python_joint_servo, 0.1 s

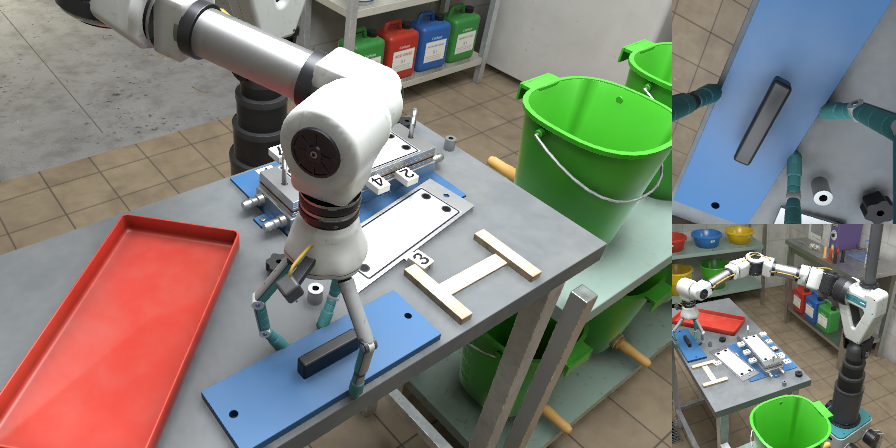R joints 110 52 -113 71 102 -83 -153, 672 -489 13, 0 0 -100, -98 18 0, 85, tips 0 -71 198, 33 24 199, -22 26 198. Torso joints 285. Base. Camera 987 -841 587, -51 58 -63, 72 69 7
arm.servo_j([1.923, 0.910, -1.975, 1.238, 1.783, -1.441, -2.677])
arm.gripper.move(0.085)
arm.move_thumb(0.000, -0.071, 0.198)
arm.move_index(0.033, 0.024, 0.199)
arm.move_middle(-0.022, 0.026, 0.198)
torso.move(0.285)
base.move(0.000, 0.000, 0.000)

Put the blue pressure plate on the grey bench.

arm.servo_j([1.922, 0.911, -1.974, 1.240, 1.780, -1.436, -2.675])
arm.gripper.move(0.084)
arm.move_thumb(0.000, -0.072, 0.198)
arm.move_index(0.035, 0.024, 0.199)
arm.move_middle(-0.023, 0.027, 0.198)
